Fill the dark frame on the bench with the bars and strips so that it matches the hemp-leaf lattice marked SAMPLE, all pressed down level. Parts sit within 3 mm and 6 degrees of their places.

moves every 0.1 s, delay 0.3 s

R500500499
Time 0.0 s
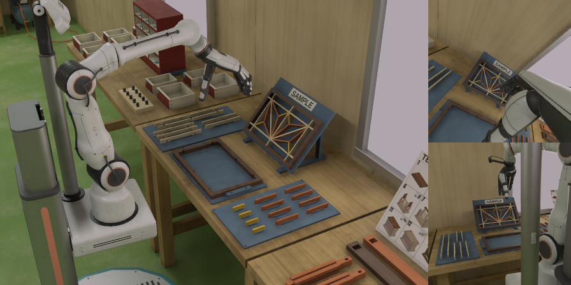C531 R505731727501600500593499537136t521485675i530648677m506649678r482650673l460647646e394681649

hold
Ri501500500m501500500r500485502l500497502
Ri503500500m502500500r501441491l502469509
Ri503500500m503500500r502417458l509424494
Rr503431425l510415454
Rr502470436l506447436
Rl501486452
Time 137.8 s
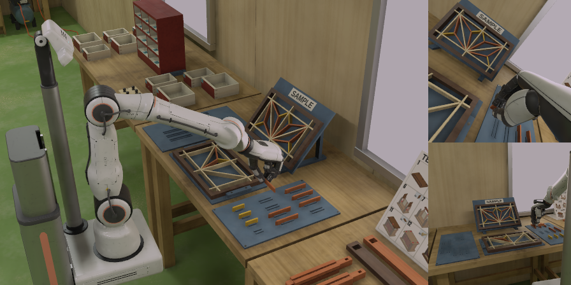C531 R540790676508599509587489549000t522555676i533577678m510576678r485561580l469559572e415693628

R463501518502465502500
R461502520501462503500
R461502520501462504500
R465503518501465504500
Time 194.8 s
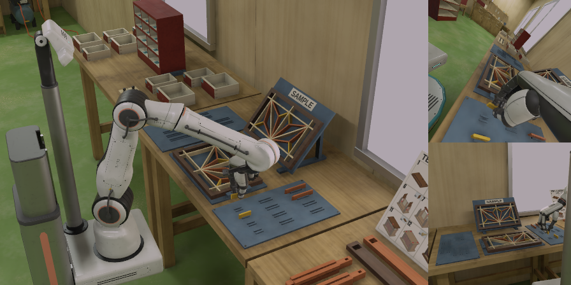C531 R517792659499600510477490597000t521556676i534577678m510578678r486559581l469559573e434695627

R492498528501530496500
R494498525500527496500
R495498522500523497500
R496499518500519497500
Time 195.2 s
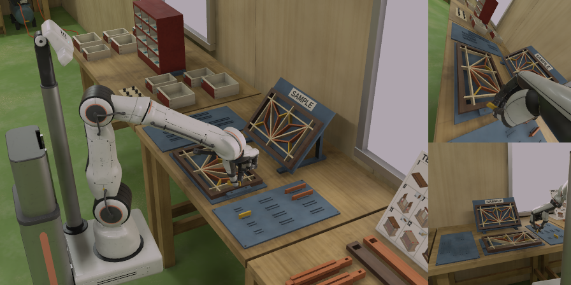C531 R515791672506600508525491597000t521556676i534577678m510578678r486561579l469560573e410693628

R496499515500516497500
R497499513501514498500
R497499512501512498500
R498499511500511498500
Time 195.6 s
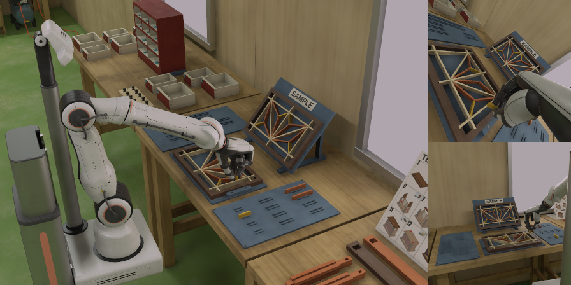C531 R513790683511599503561491579000t521556676i534577678m510578678r486561579l469560572e398694623

R498499510499510499500
R498500510500509499500
R498500510500509499500
R498500509500509500500
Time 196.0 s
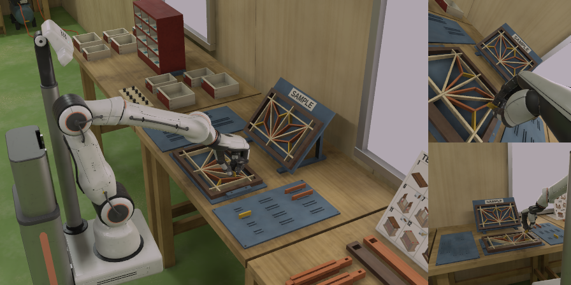C531 R512790688514599501575489565000t521556676i534577678m510578678r486561579l469560572e395695619

R499499509499510500500
R498500511499512500500
R498500514499514499500
R498500516499517499500
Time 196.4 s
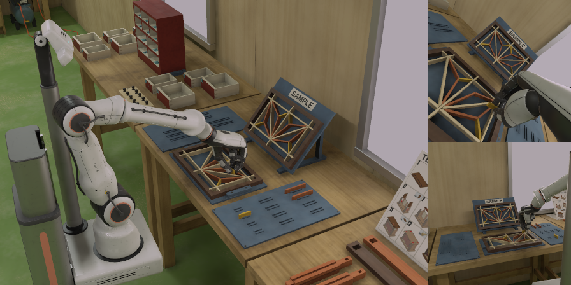C531 R511790692514599499583489554000t521556676i534577678m510578678r486561579l469560572e397695617

R498500520499521499500
R497501525498526500500
R497502529498530500500
R497504530498530500500
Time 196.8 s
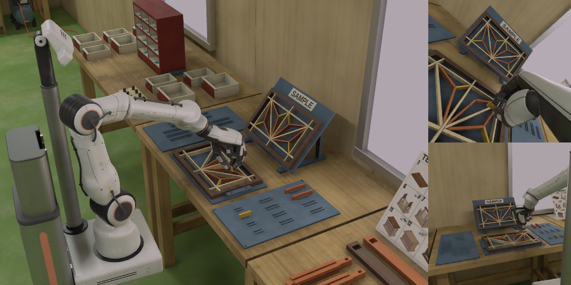C531 R510790698513599495593489535000t521556676i534577678m510578678r486561579l469560572e403694618

R497505525498526500500
R497506518498519501500
R498506511498513501500
R499505506499508501500
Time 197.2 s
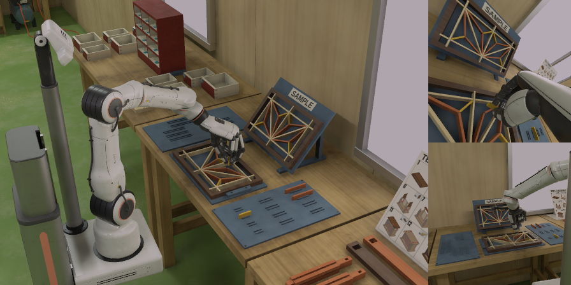C531 R509791710510599488599489494000t521556676i534577678m510578678r486561579l469560572e417693634

R499504503500504501500
R499502500
R500501499
hold
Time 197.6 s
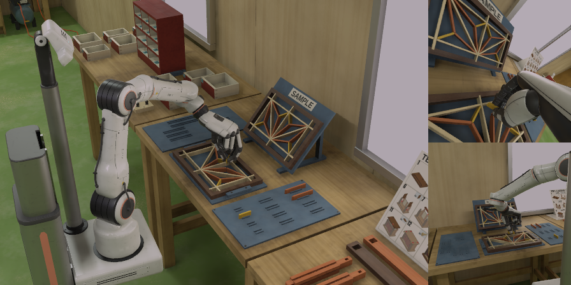C531 R508793716507599484595489472000t521556676i534577678m510578678r486561579l469560572e424695647

hold
hold
hold
hold
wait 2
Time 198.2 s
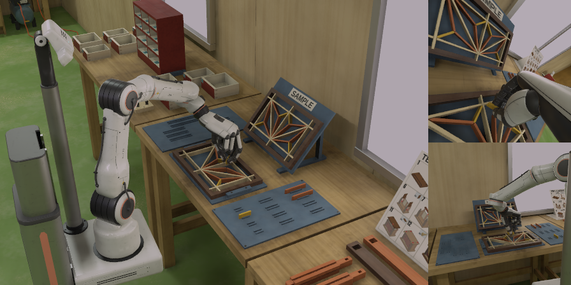C531 R508794716506599484595490471000t521556676i534577678m510578678r486561579l469560572e425695648

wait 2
R501503498500502501500
R501507497500502502500
R501507498t505526490i496484494m498484492
R500503498
R500501500501501500500
R500500501
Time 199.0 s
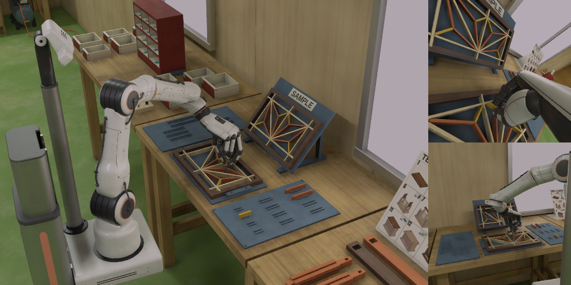C531 R508796716504599484595491469000t521556676i534577678m510578678r486561579l469560572e425696649

R501500501502500499500
R500500500503500499500
R499500498506500498500
R499501496508500497500
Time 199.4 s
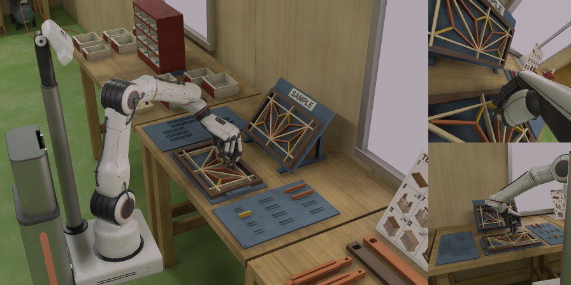C531 R508797716504599485594492468000t521555676i533576678m509577677r486561579l469560572e426696649

R499502495507500498500
R499502496506500499500
hold
hold
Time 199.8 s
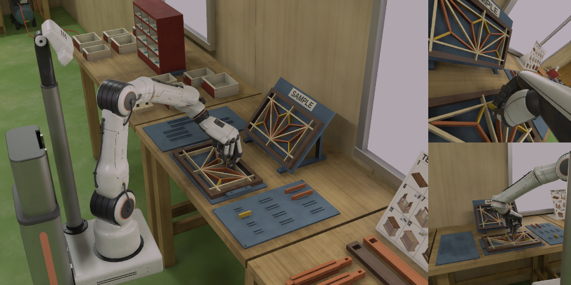C531 R508798716507599493594491468000t521555676i533576678m509577677r486561579l469560572e424695646

R499501499
hold
Rt503521492i497488495m499490494
Rt501507498i499496498m500496498
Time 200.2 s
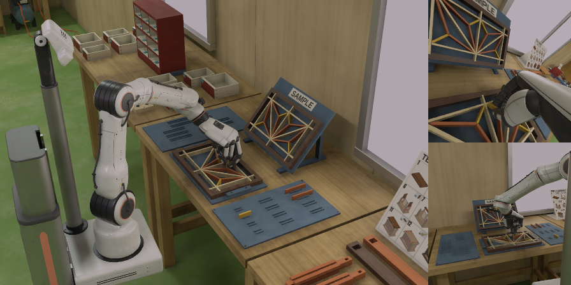C531 R508798716508600498594492467000t522555676i533576678m509576677r486561579l469560572e423694643

Rt500499500i500501500m500501500
Rt500499500i500501500m500501500
Rt500499500i500502500m500502500
Rt500499500i500502500m500503501
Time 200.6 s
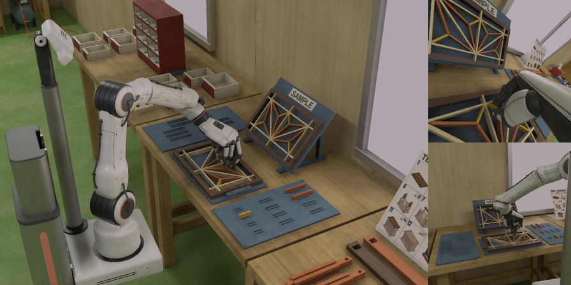C531 R508798716508600498594492467001t521554676i533577678m509577677r486561579l469560572e422694643

Rt500497500i500503500m500505501
Rt500497499m500505501
Rt500499500m500505501
Rt500501500m500504501
